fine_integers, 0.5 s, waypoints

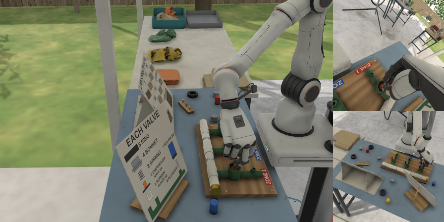R 334 238 968, 6 -16 -98, -34 92 -17, 10, tips 22 50 177, 34 81 178, 9 81 178, -14 58 87, -30 57 78. Base. Camera 561 1189 1723, 2 -86 -51, -100 -2 -1
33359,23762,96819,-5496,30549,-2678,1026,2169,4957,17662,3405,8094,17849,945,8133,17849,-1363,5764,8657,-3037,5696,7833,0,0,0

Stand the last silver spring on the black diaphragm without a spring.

33474,23863,96434,-5490,30548,-2532,0,2268,5358,17561,3336,7855,17773,927,7843,17721,-1416,5821,8592,-2995,5695,7835,3,5,1
